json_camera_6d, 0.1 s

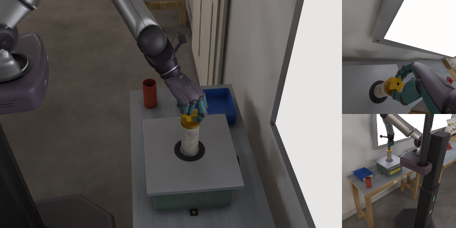R 55 -4 1144, 1 72 69, 81 40 -43, 36, tips 15 21 124, 24 72 125, 6 71 125, -10 42 56, -22 42 51. Camera 1098, -1 -72 -69
{"arm": {"position": [0.055, -0.004, 1.144], "rotation": [0.588, -0.565, 0.579, 0.809, 0.398, -0.433], "gripper": 0.036, "thumb": [0.015, 0.021, 0.124], "index": [0.024, 0.072, 0.125], "middle": [0.006, 0.071, 0.125], "ring": [-0.010, 0.042, 0.056], "little": [-0.022, 0.042, 0.051]}}

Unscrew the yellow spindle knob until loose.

{"arm": {"position": [0.055, -0.003, 1.145], "rotation": [0.415, -0.632, 0.654, 0.910, 0.278, -0.308], "gripper": 0.021, "thumb": [0.019, 0.059, 0.110], "index": [0.021, 0.050, 0.119], "middle": [0.006, 0.053, 0.118], "ring": [-0.011, 0.042, 0.056], "little": [-0.022, 0.042, 0.050]}}
